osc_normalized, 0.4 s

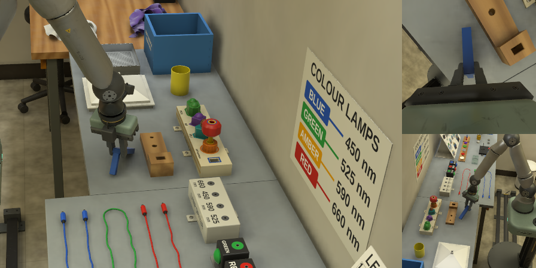R 435 69 55, 13 22 -97, 86 -50 0, 21. Base. Camera 257 -1394 1002, 22 83 -52, 97 -22 6

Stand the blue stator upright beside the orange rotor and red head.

[0.001, 0.004, 0.179, 0.038, 0.034, -0.084, 0.80, 0.000, 0.000, 0.000]
